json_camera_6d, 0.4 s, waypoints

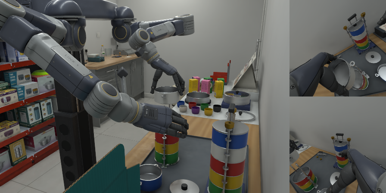R 55 87 711, 22 47 85, 97 -5 -22, 96, tips 15 -17 120, 21 112 122, 4 112 123, -12 112 118, -29 110 99. L 91 -19 950, 3 96 29, -97 -4 24, 96, tips 15 13 122, 21 -106 124, 4 -101 125, -13 -98 122, -28 -104 102. Base. Camera 575, -2 -96 -29
{"right": {"position": [0.055, 0.087, 0.711], "rotation": [0.062, -0.880, 0.470, 0.974, -0.049, -0.220], "gripper": 0.096, "thumb": [0.015, -0.017, 0.120], "index": [0.021, 0.112, 0.122], "middle": [0.004, 0.112, 0.123], "ring": [-0.012, 0.112, 0.118], "little": [-0.029, 0.110, 0.099]}, "left": {"position": [0.091, -0.019, 0.950], "rotation": [-0.246, 0.288, -0.925, -0.969, -0.043, 0.245], "gripper": 0.096, "thumb": [0.015, 0.013, 0.122], "index": [0.021, -0.106, 0.124], "middle": [0.004, -0.101, 0.125], "ring": [-0.013, -0.098, 0.122], "little": [-0.028, -0.104, 0.102]}, "base": [0.000, 0.000, 0.000]}

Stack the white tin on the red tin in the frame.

{"right": {"position": [0.056, 0.086, 0.712], "rotation": [0.062, -0.880, 0.471, 0.974, -0.049, -0.219], "gripper": 0.096, "thumb": [0.015, -0.017, 0.120], "index": [0.021, 0.112, 0.122], "middle": [0.004, 0.111, 0.122], "ring": [-0.012, 0.112, 0.119], "little": [-0.029, 0.110, 0.099]}, "left": {"position": [0.091, -0.003, 0.955], "rotation": [-0.244, 0.288, -0.926, -0.969, -0.043, 0.242], "gripper": 0.086, "thumb": [0.015, -0.018, 0.126], "index": [0.020, -0.089, 0.129], "middle": [0.004, -0.091, 0.126], "ring": [-0.013, -0.093, 0.123], "little": [-0.028, -0.104, 0.103]}, "base": [0.000, 0.000, 0.000]}
